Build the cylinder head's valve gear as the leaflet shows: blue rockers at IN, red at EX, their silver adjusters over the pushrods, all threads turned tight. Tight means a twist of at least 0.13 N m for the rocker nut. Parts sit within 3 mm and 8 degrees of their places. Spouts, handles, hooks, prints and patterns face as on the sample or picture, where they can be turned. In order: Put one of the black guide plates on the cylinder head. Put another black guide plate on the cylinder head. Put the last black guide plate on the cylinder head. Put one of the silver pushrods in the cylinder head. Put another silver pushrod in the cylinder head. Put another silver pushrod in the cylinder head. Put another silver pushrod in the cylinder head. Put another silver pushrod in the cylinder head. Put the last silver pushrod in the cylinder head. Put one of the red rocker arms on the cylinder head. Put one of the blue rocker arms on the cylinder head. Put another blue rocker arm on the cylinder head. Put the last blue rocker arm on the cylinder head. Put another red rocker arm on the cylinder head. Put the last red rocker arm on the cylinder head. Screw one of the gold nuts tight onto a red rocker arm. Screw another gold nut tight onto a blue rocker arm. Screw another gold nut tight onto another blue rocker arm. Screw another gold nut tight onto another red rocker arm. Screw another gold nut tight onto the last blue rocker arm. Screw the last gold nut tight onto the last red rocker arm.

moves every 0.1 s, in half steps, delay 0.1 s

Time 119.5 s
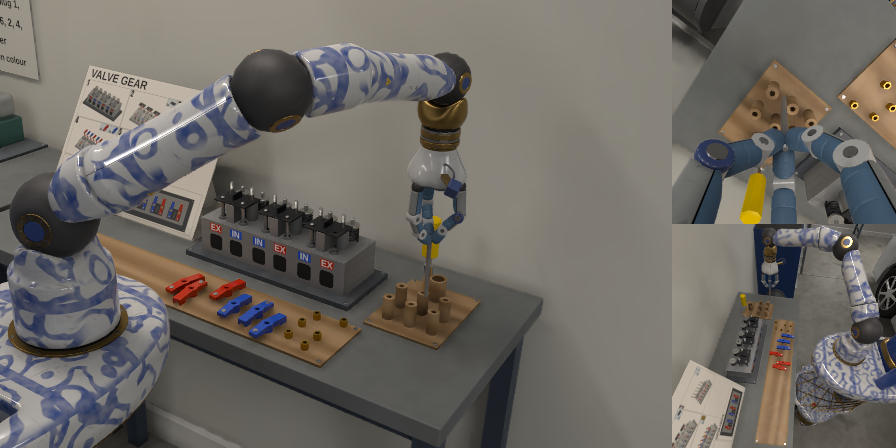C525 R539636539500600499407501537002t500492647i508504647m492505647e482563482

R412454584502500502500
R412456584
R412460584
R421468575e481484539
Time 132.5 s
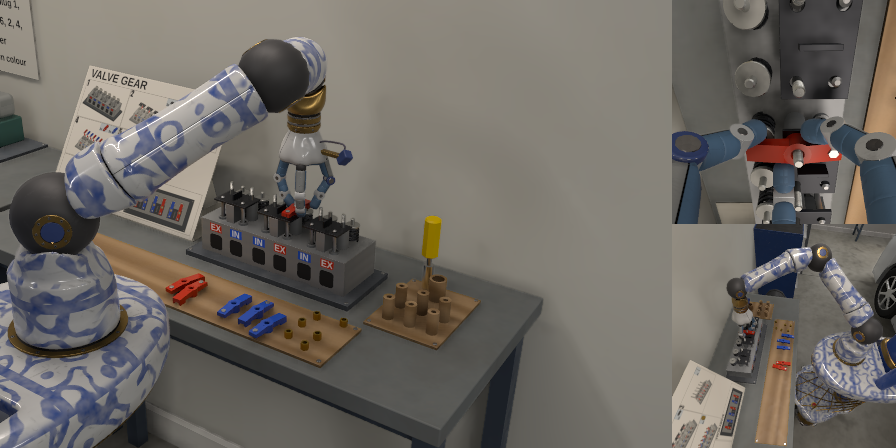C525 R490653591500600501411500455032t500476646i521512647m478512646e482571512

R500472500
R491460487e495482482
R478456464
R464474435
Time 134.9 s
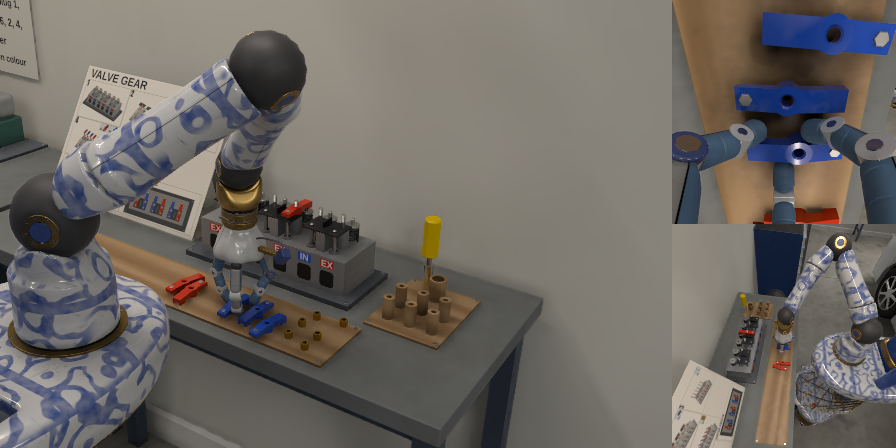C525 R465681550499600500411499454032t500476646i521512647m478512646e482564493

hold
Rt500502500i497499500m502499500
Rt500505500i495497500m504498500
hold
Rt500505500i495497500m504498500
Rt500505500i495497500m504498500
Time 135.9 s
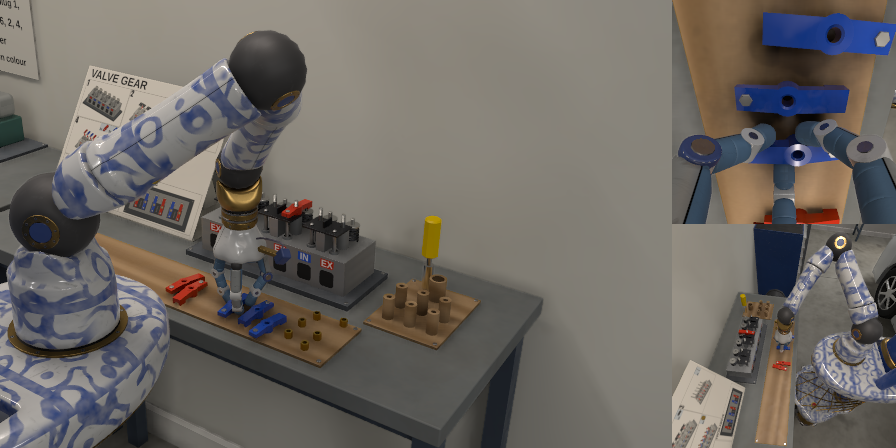C525 R465681550499600500411499454021t500483646i516509647m481511647e482564493

R500484500i494498498m507497498
R500466504m506498498
R501438520i495499498e483476485
R503412542e480474493
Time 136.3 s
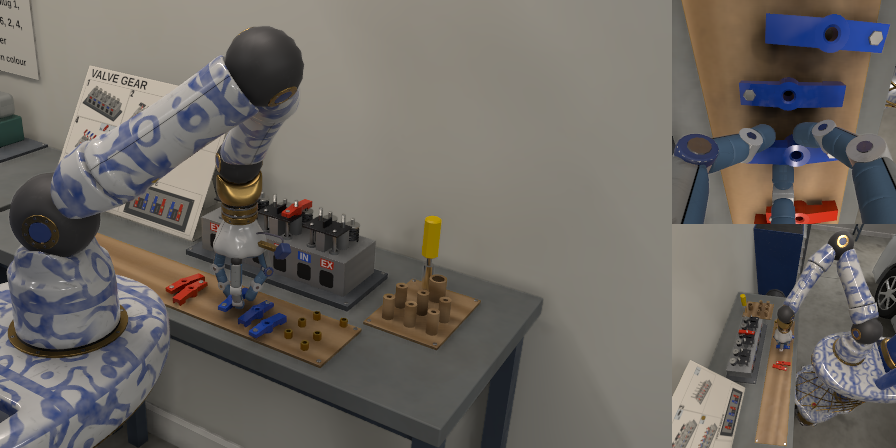C525 R465676551499600500411499454020t500484646i515508646m482510647e479560490

R503406570e485482515
R503412592e491494541
R504422607i495500499e496504562
R504430613e497512576
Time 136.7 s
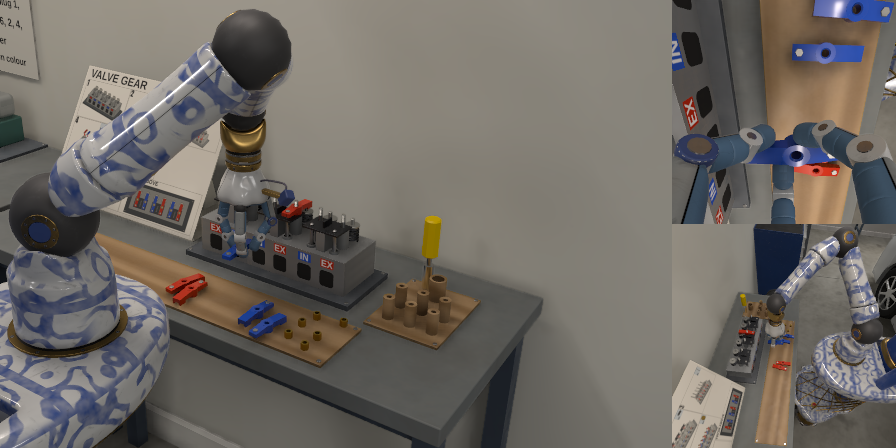C525 R466656568500600500411500454020t500484646i515508646m482510647e477558498

R504440617t500501500e494520586
R504448619i494499498e489526591
R504464609e488530587
R504482590e487530575
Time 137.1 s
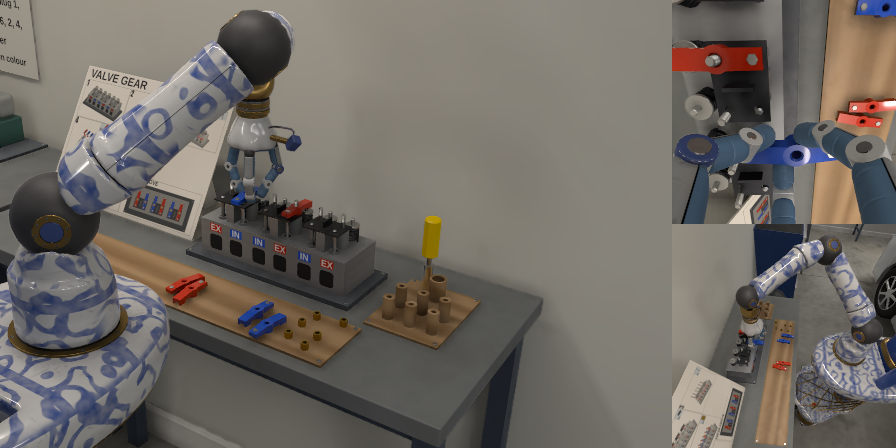C525 R468643594499600499411499454020t500483646i515508647m481510647e475564518

R502502558
R502514530i495500498m507498498
R501510512
hold
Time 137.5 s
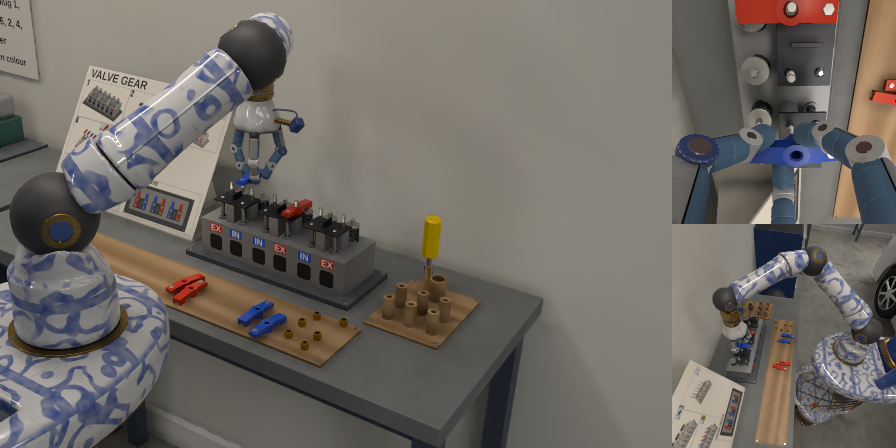C525 R468644605499600499411499454020t500483646i515508647m481510647e474568526

Rm507498497
hold
R502502498
R502506498502502502500
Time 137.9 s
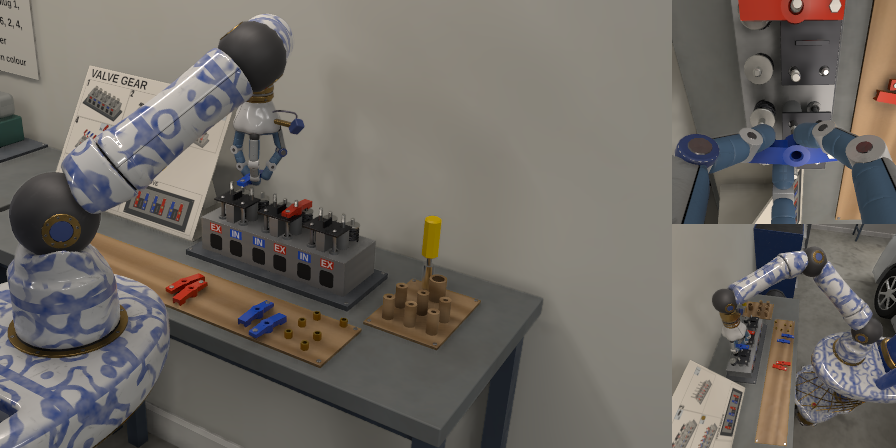C525 R468644605500600500411500454020t500483646i515509647m482510647e474568525

R502510498504504506500
R502512498
R502512498
R500516500
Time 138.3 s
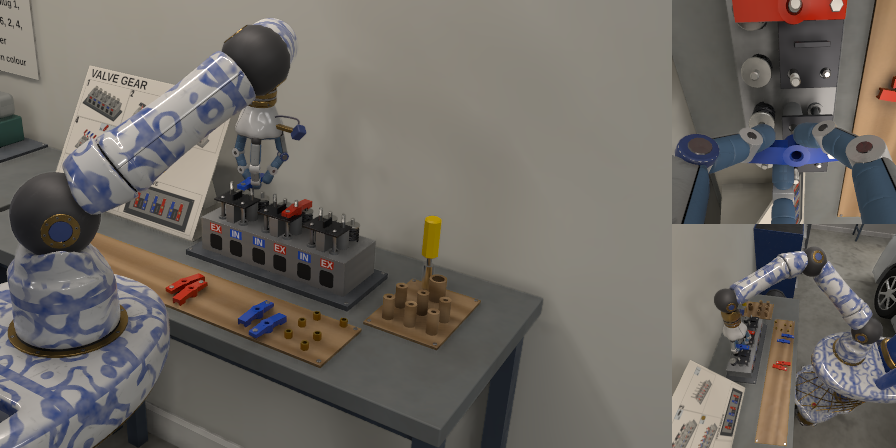C525 R469647605497600501411498455020t500483646i515509647m482510647e475569524

R500518500
R500520500m507499497
R500520500
R500516500
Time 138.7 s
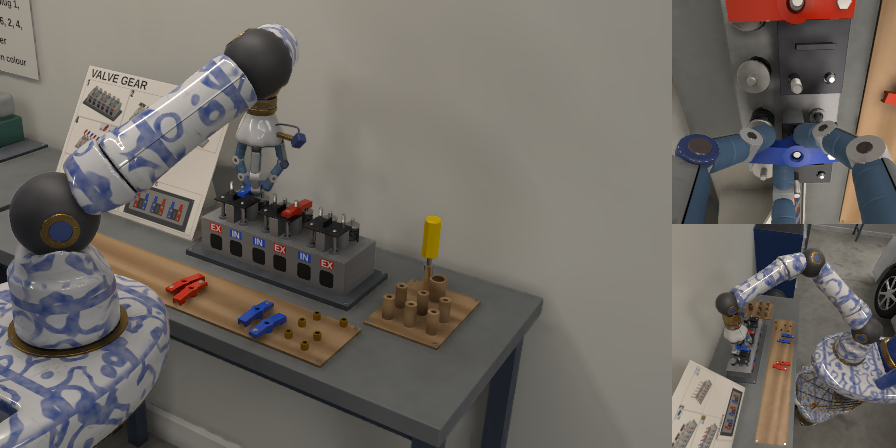C525 R469651605497600501411498455020t500484646i515509647m481510646e476570525

R500512500
hold
hold
hold
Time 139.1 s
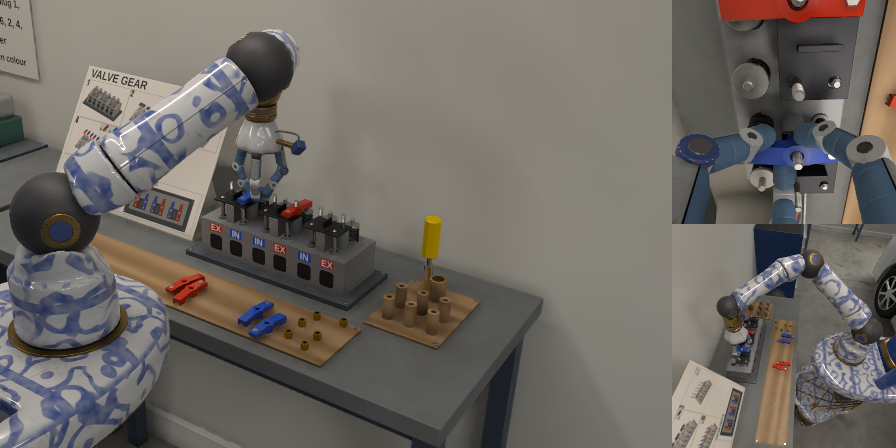C525 R469653605497600501411498455020t500484646i515509646m482510646e476571525

Ri497500499m504499499
Rt500499500i499500500m501500500
Ri501501500m499501500
Rt500498500i502501500m499501500
Rt500497500i502501500m498501500
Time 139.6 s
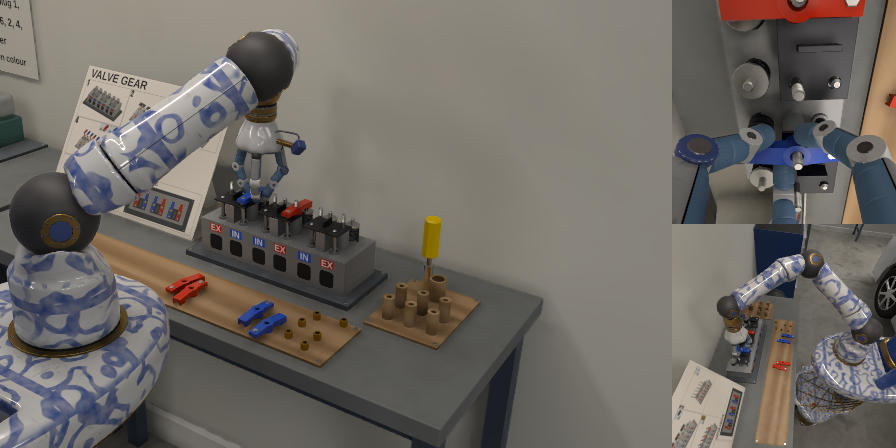C525 R469653605497600501411498455023t500483646i516509647m480511647e476571525

Rt500497500i503502500m498501500
Rt500497500i504502500m498502500
Ri503502500m499501499
Rm501499499
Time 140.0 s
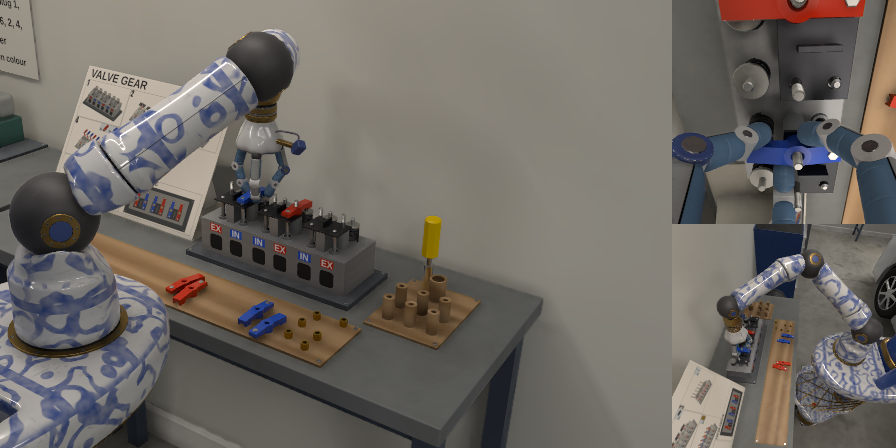C525 R469653605497600501411498455029t500479646i519511646m478513647e476571525

Rt500499500
Rm501499500
R500498500
R500490500
R500476500t500498500i501500500
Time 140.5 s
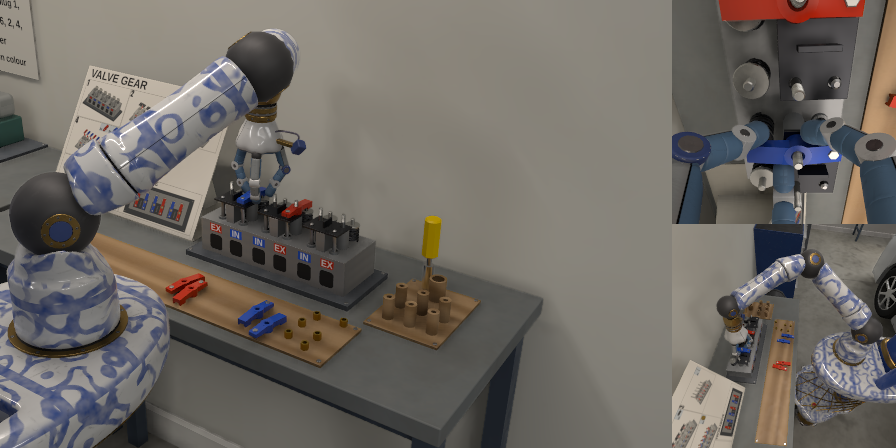C525 R469652605497600501411498455030t500478646i520512647m479512646e476571525

R501460490500504500500
R504444472500512500500e496468466
R508454442500526500500e500458442
R514484411498542500500
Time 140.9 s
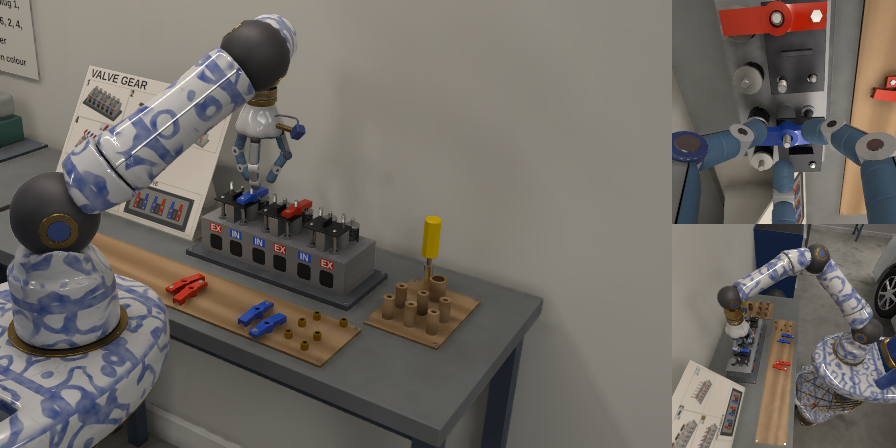C525 R470643598498600502406499465032t500476646i521512647m479512646e475564517

R518512393496550500500
R518532391496550500500
R518546393498550502500
R515554395498548502500
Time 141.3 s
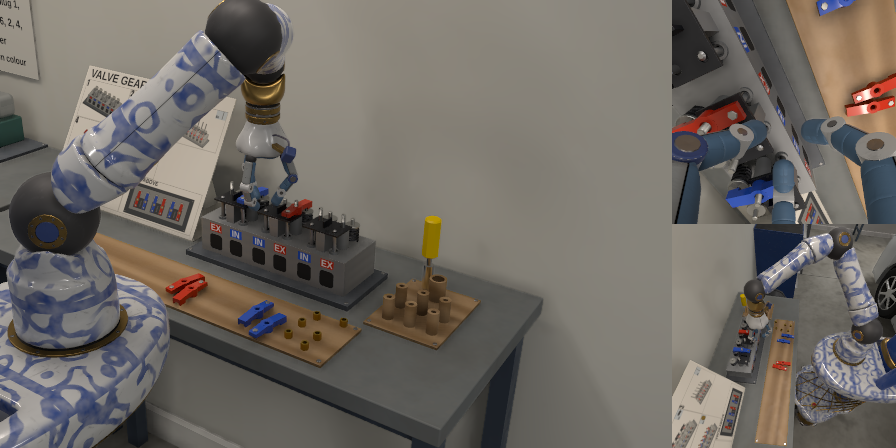C525 R473649575498600502400498502032t500476646i521512647m479512646e473554499

R515558397496548500500e486480443
R515560401496546500500
R515564403498544500500
R514564411498540498500
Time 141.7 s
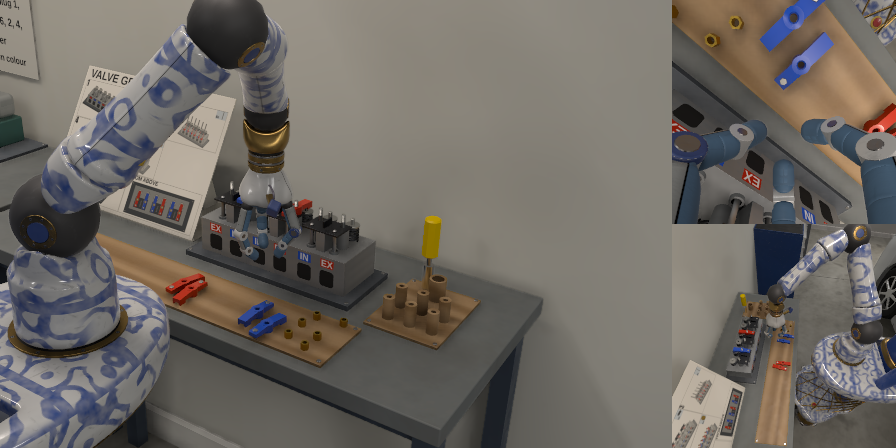C525 R476662552499600501407499537032t500476646i521512647m479512646e469550488

R512560423498536498500
R510552439498528500500
R507542458498520500500
R504528476500512500500
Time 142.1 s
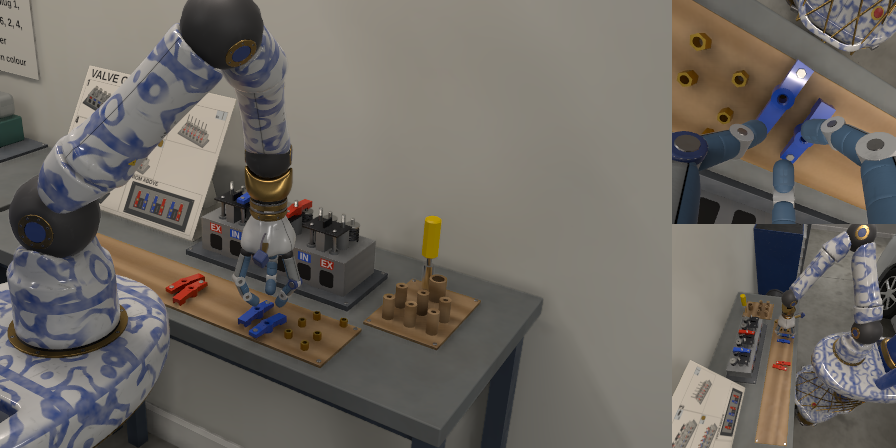C525 R478674538499600500418499557032t500476646i521512647m479512646e469550486

R501516490
hold
hold
hold
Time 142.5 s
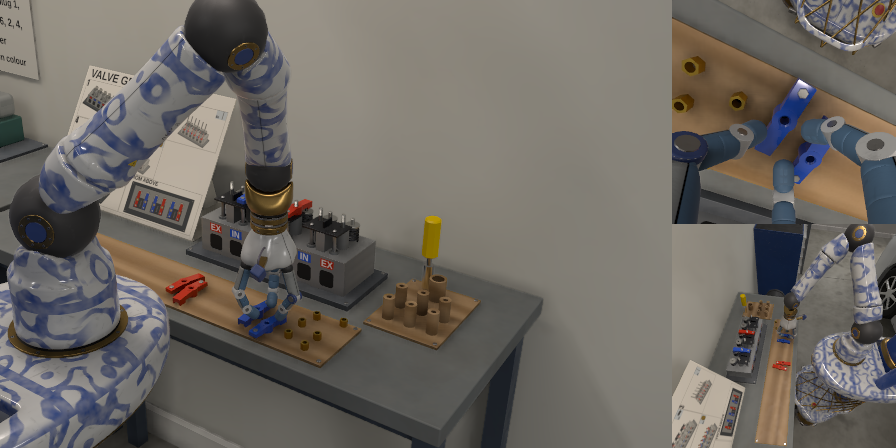C525 R478676537499600501419499559032t500476646i521512647m479512646e470550486

R500512500
R500524500
R500524500e517516511
R500518500e514512507
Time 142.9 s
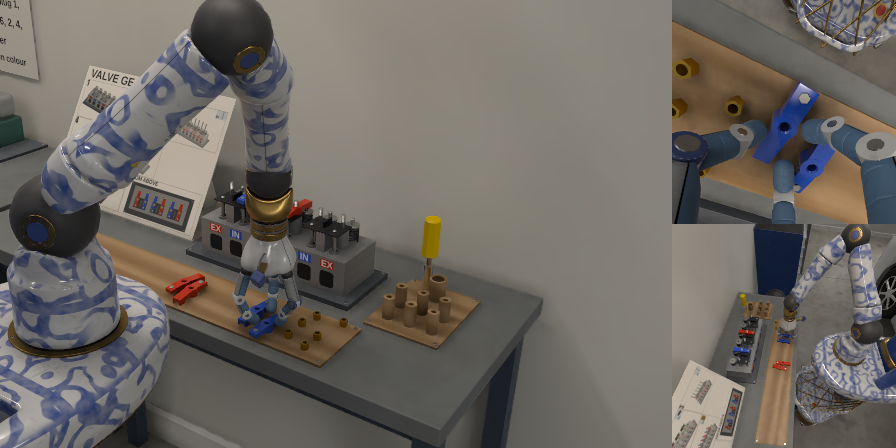C525 R478680537499600500419499559032t500476646i521512647m479512646e473553488

R500510500e506508506
Re500502502
hold
hold
Rt500504500i496498500m503498500
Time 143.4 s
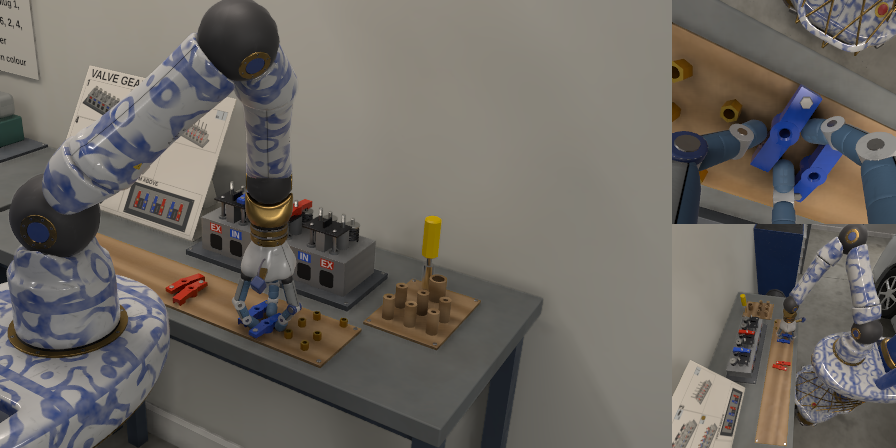C525 R478681537499600500419499559032t500476646i521512646m479512646e473553488

hold
Ri496498500m504498500
Rt500499500i496498500m504498500
Ri499500500m504498500
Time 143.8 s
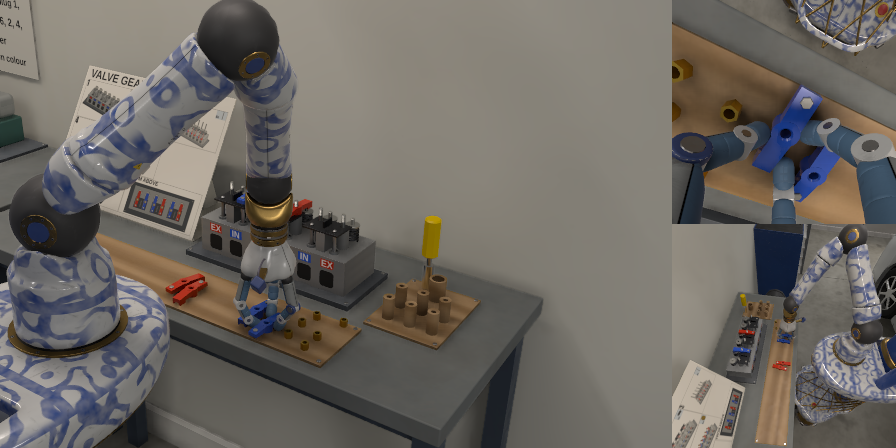C525 R478681537499600500419499559025t500479646i518510647m483510646e473553488

Rm504498500
Rm504498500
Ri501500500m504498500
Rm504497500
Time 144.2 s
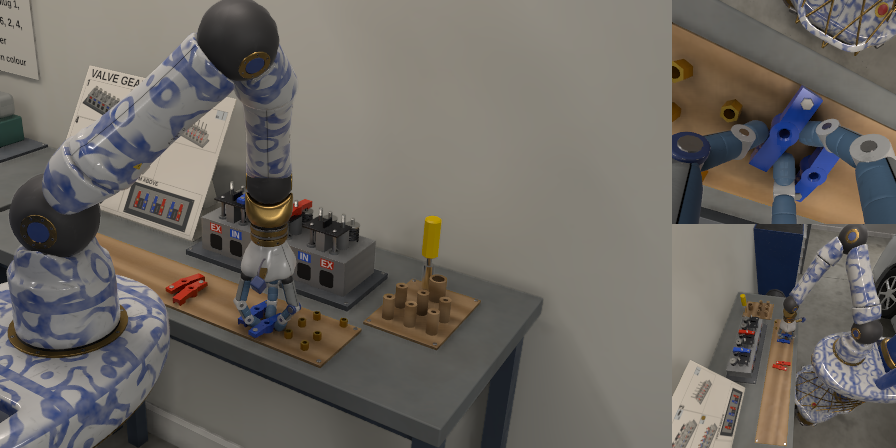C525 R478681537499600500419499559023t500477646i518510647m487508647e473553488

Rm502499500
Rt500503499i495497498m503498498
Rt500504498i494497497m504497497
R500492500i494497498
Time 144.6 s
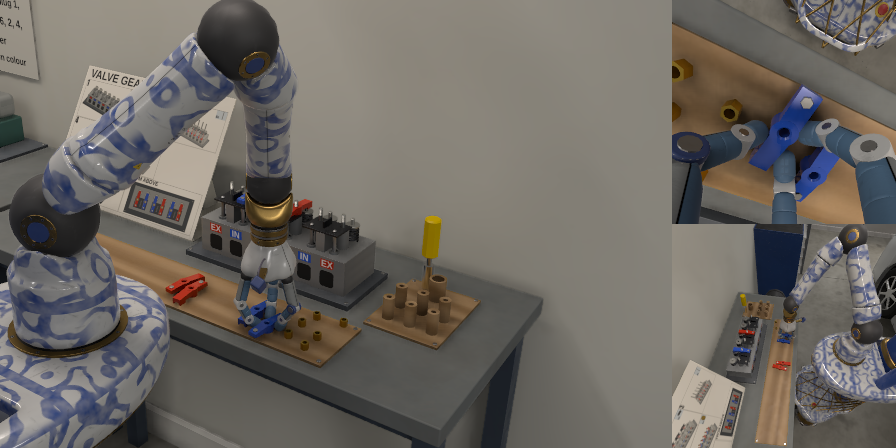C525 R478681537499600500419499559020t500478646i516509646m489507646e473553488

R500476500t500504499i497498499
R505454512i498497499m502498499
R514426535
R524412558498498500500
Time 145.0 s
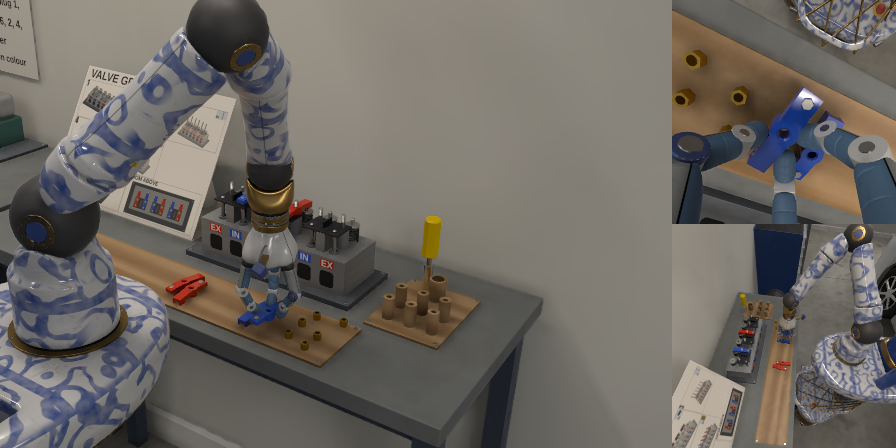C525 R480671540500600500419499559019t500478646i516509646m489507646e469549486

R533410577498496500500e497498508
R538414591500494500500
R539420597500494502500
R539428601500494500500m501497499
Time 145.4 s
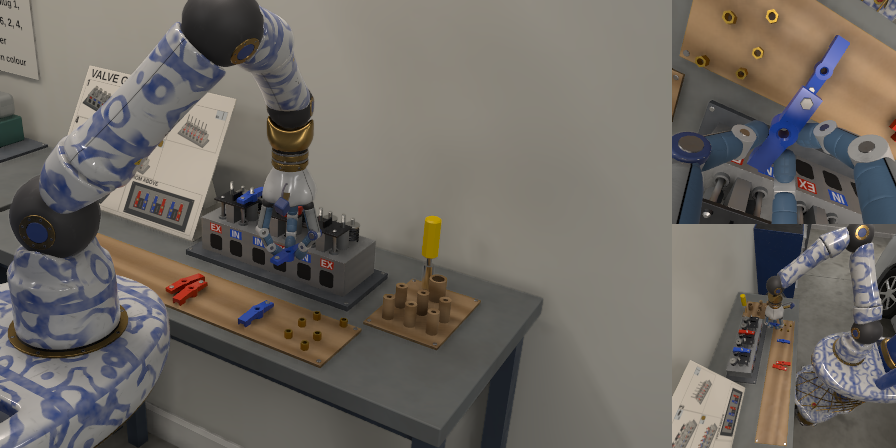C525 R488652559500600499417500555019t500478646i516509646m489507646e470550491

R543436607502494500500
R543452601502494500500
R538474591
R527496566500498498500i498496499m500498500e520540556
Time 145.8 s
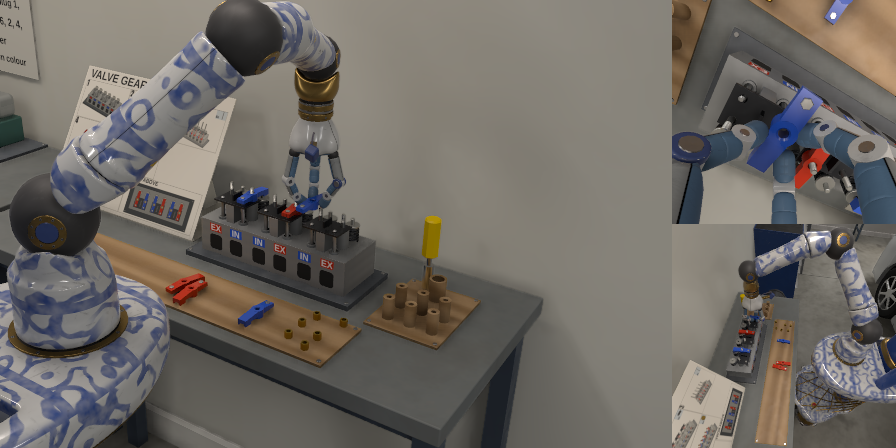C525 R497642581499600499415499552019t500478647i516509646m489506646e475558506

R513516537500498498500
R507520515
Ri499497499
hold
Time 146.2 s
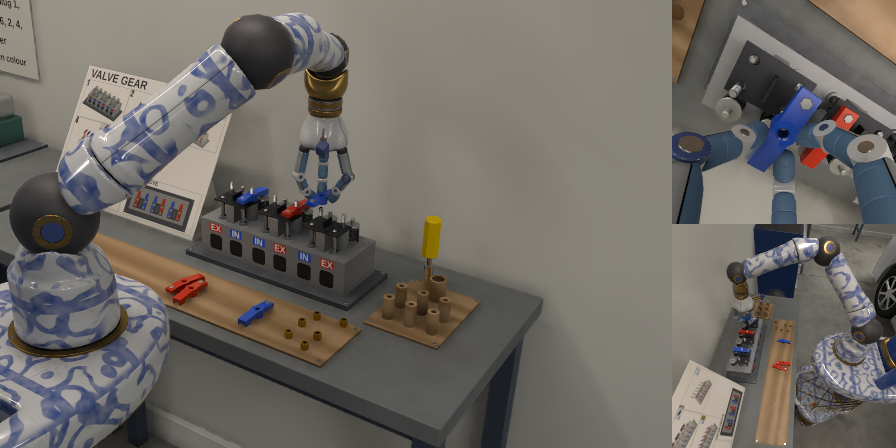C525 R499644586500600499414500551019t500478647i516509646m489507646e477562511

R500500500
hold
R498504502498496498500
R496508502496490496500
R498510504494490498500
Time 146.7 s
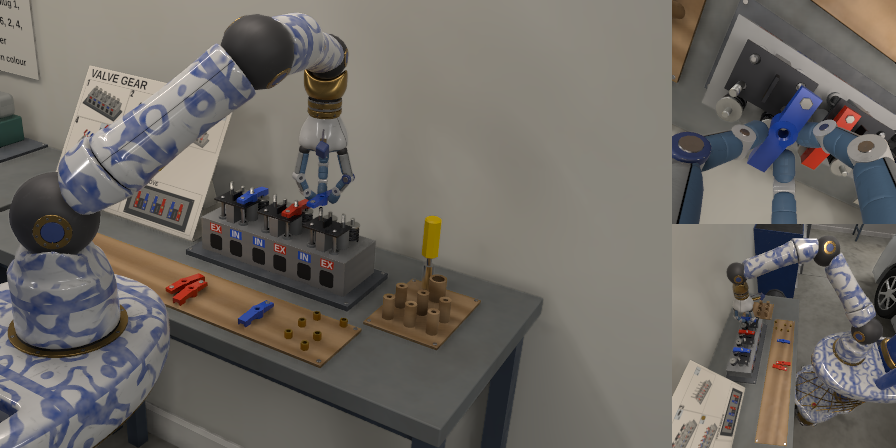C525 R499645586501600498413502549019t500478647i516509646m489507646e477562512

R500512502
R500516500500498500500
R498518498
R500520500
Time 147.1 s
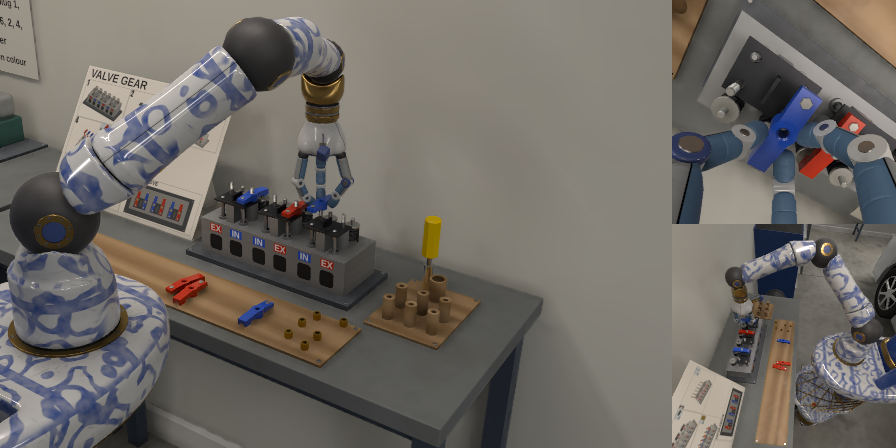C525 R499648586502600497411503546019t500478647i516509646m489507646e477564513

R500520500
R500518500
R500512500
R500508500
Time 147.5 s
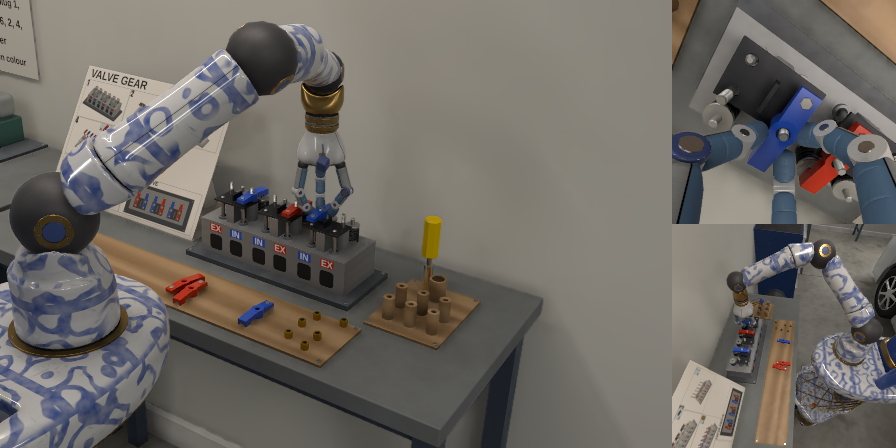C525 R499653586501600497411503546019t500478647i516509646m489507646e478565513

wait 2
Rt500503499i499498500
Rt500501500i500499500m500499500
Rt500499500i501500500m499500500
Rt500499500i501501500m499501500
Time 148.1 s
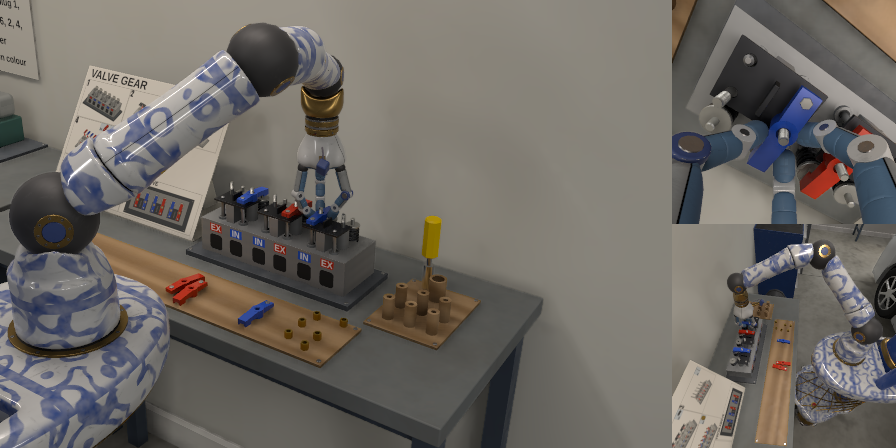C525 R499653586502600497411503546021t500476647i516509646m489507646e478566513

Rt500498500i502501500m498501500
Rt500498500i503501500m497502500
Rt500497500i504502500m497502500
R500498500t500499500
Rt500501500i502501500
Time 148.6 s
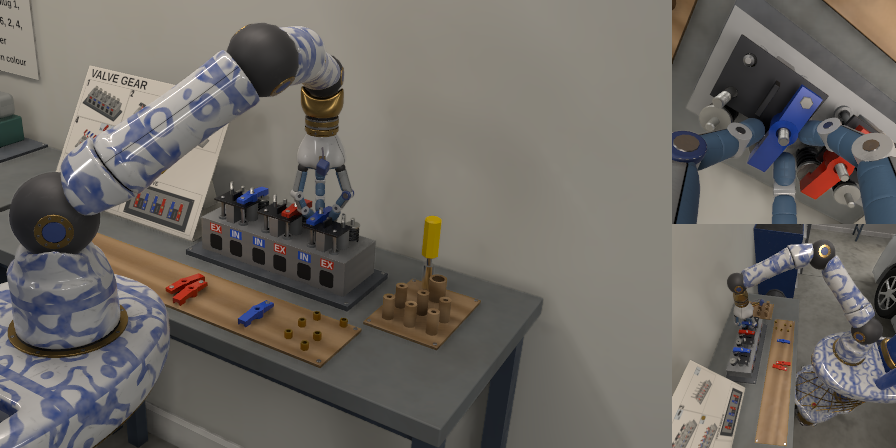C525 R499653586502600497411503546028t500474647i520511646m486509646e478566513

Rt500502500i501501500m495502500
Rm494503500
hold
R500496500
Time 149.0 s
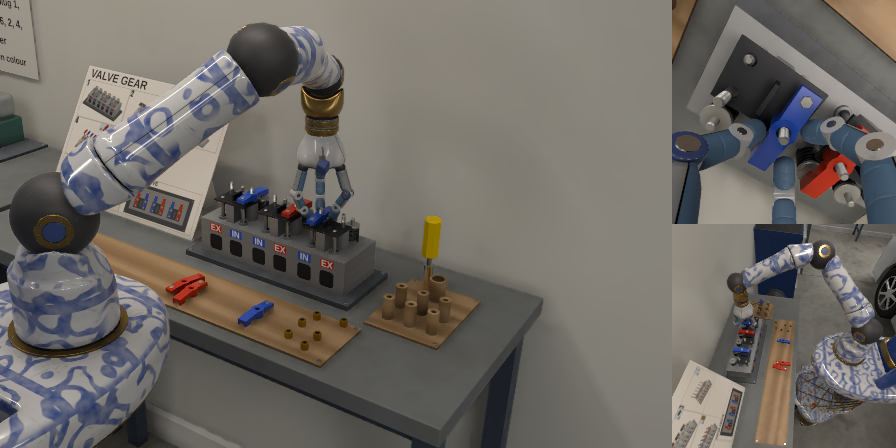C525 R499653586502600497411503546031t500475647i521512646m481511646e478565513

R500480500
R496464496500498500500
R484460475500484500500
R470470448500468502500
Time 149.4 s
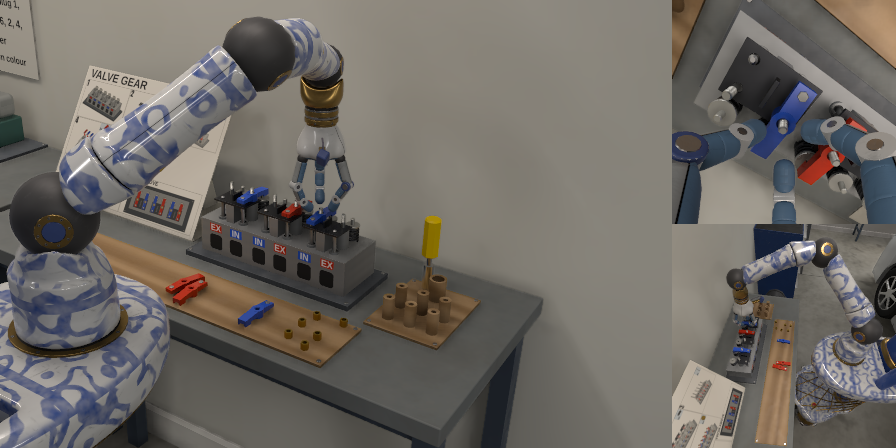C525 R497647584502600497409503541032t500476647i521512646m479512646e476561510

R458502421500454502500e495468423
R447536404500444502500e500478414
R445558402500440504500
R445568404500440504500
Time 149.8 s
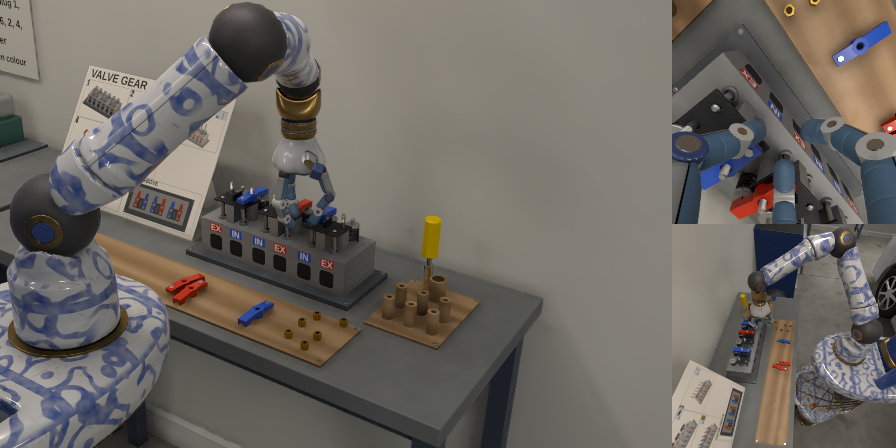C525 R486653565502600498400502502032t500476647i521512646m479512646e475556493

R448574408502444504500
R452578414502448504500
R459570429500458502500e515518465
R470560448500470502500
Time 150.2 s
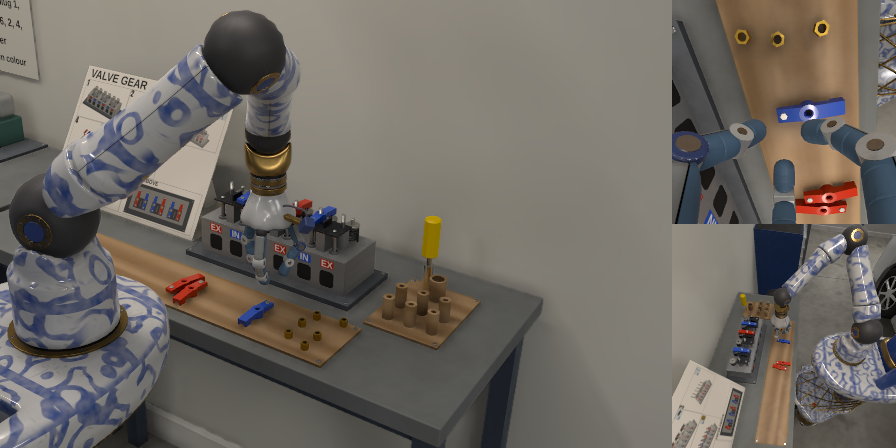C525 R475669546500600500407500464032t500476647i521512646m479512646e477557482

R482544467500480502500
R489530483500490500500
R494514494500496500500
hold
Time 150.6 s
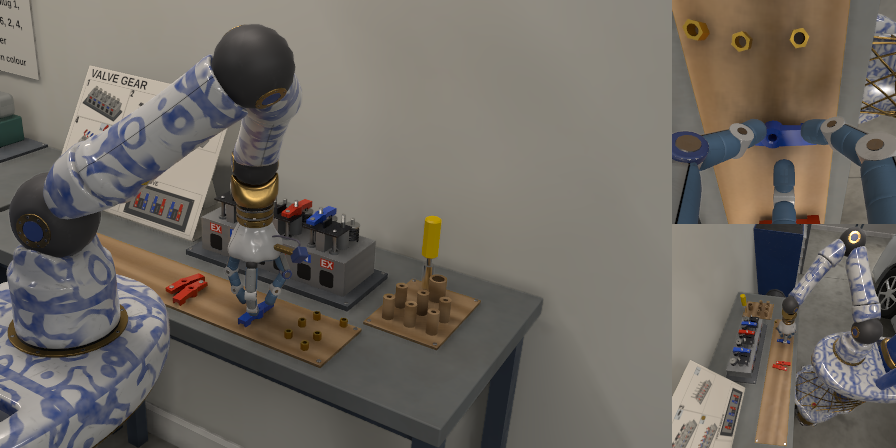C525 R472676541499600500411500454032t500476647i521512646m479512646e479560481

R502500500
hold
hold
R500510500
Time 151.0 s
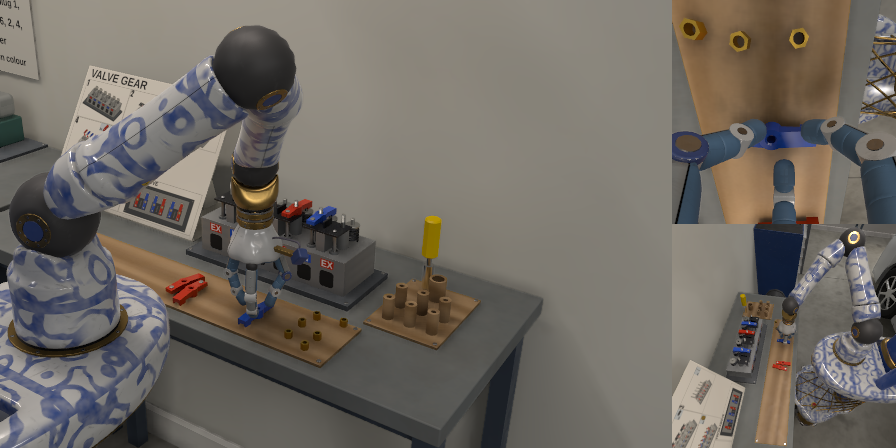C525 R472676542499600500411499454032t500476647i521512646m479512646e479560481

R500522500
R500524500
R500518500
R500510500
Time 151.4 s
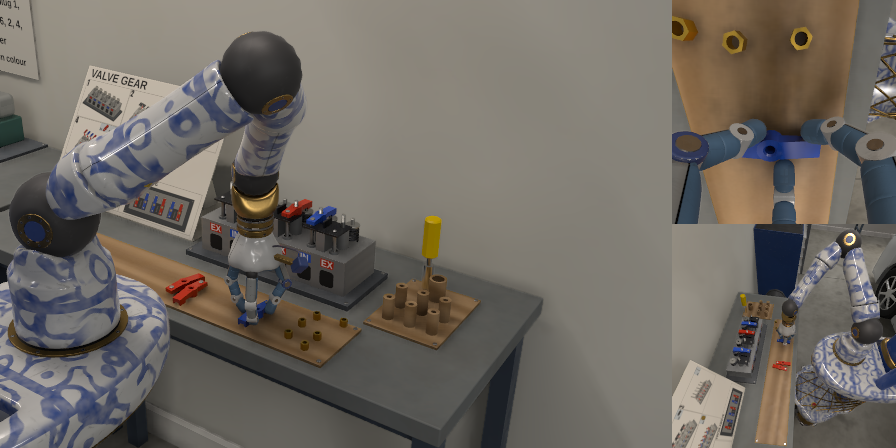C525 R472681541499600500411499454032t500476647i521512646m479512646e481562483

hold
hold
Rt500503500i498499500m502499500
Rt500506500i496498500m503498500
Rm503498500
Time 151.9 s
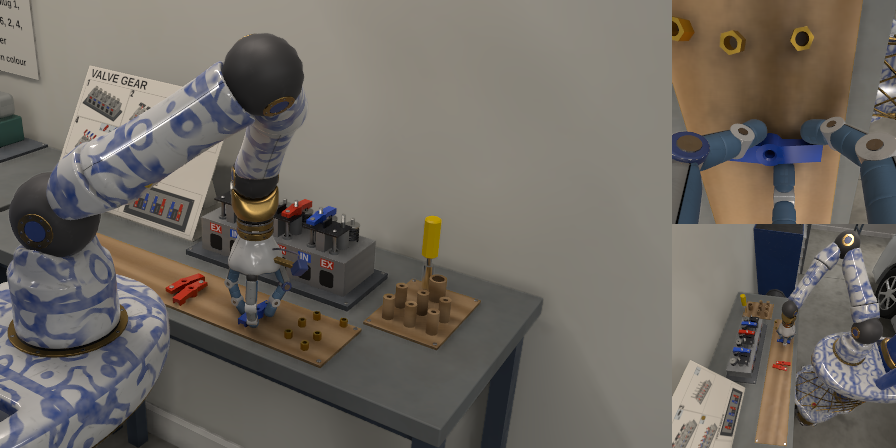C525 R472681542499600500411499454028t500478647i519511646m481511646e481562483

Rt500506500i496498500m503498500
Rt500501499i496498500m499500500
Ri496498500
Rt500500499i495497500
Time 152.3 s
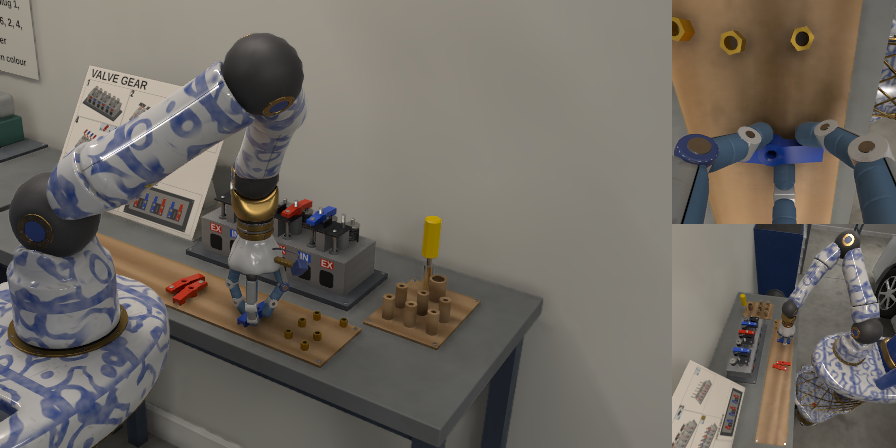C525 R472681542499600500411499454023t500481647i515509647m481511647e481562483

Ri495497500
Ri495497500
Ri498499499m502499500
Rt500503499i495498497m506497498
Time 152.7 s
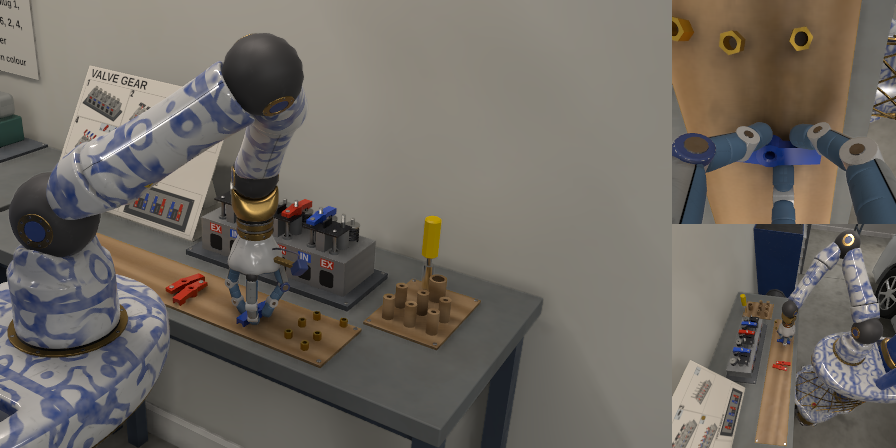C525 R472681541499600500411499454021t500481646i512507647m480511647e481562483

hold
R500498500t500504499
R500486500i496498498
R500468502500504500500
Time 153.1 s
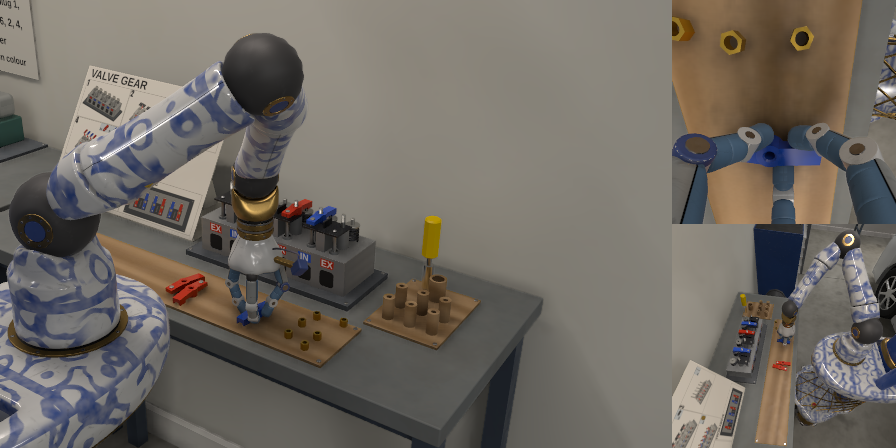C525 R472680542499600500411499454019t500482646i511506646m481511647e480562483

R501444516500524500500
R504428532500550500500i496499498e468462502
R504426550500578500500e464462522
R503430566500600500500e463462543
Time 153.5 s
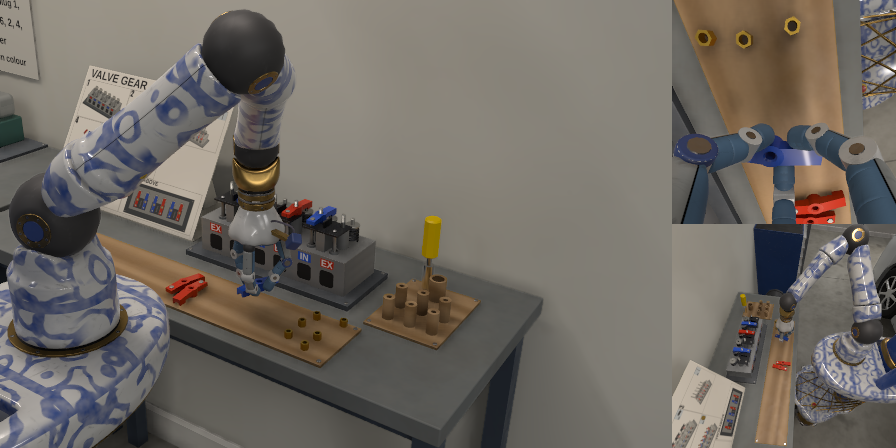C525 R473666548500600500400500490018t500483646i511505646m481511647e473553484

R503438572500608500500e464466556
R505446571500610500500i497500499m505496498e466472558
R507454571500610500500e470480558
R505458573502610500500e472486558
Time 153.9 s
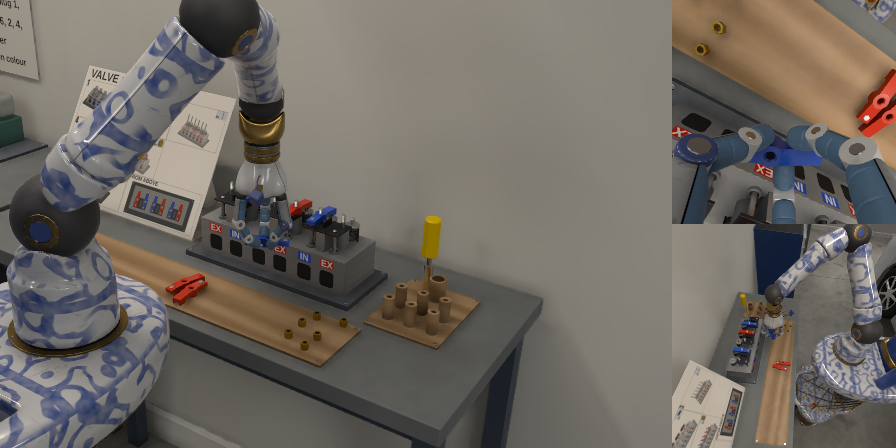C525 R475654564500600499426501568018t500483646i511505646m481511647e466547497

R505462573502612500500e474492558
R505466573500612500500e476498558
R505470571500612500500i496501499e480502559
R505472571500610498500e480506557
